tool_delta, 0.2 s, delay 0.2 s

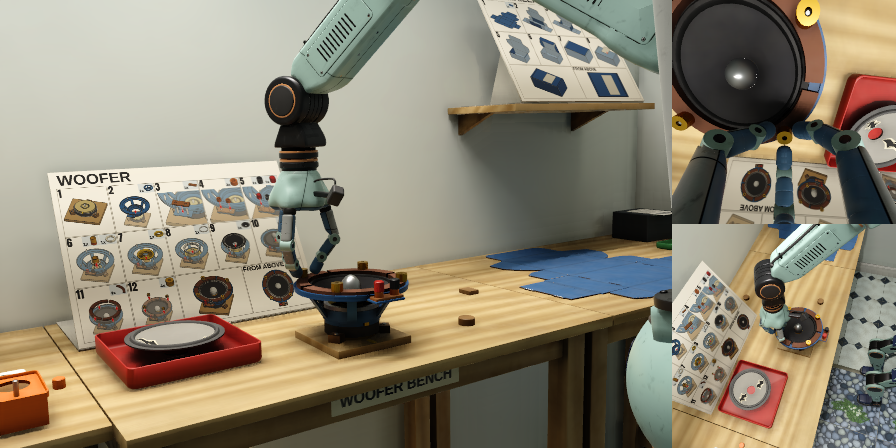R -58 206 1040, -1 100 0, -99 0 -14, 22, tips 0 -19 146, 16 9 146, -17 10 147. Base. Camera 321, 0 14 99, 100 3 0

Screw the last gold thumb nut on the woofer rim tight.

R500500500501501404501t500501500i500500500m500500500 B500500500
